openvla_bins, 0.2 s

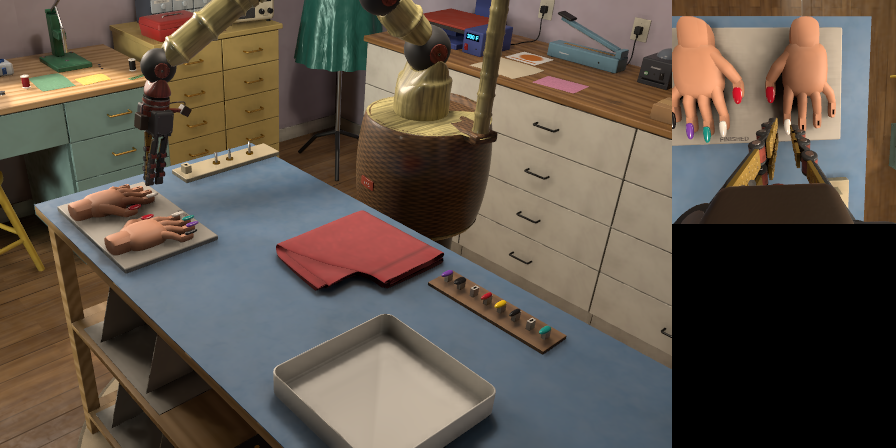R -464 -123 1750, -17 89 42, -67 -42 61, 20. Camera 1661, 3 -87 -49

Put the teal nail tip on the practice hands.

148 122 110 118 106 147 46
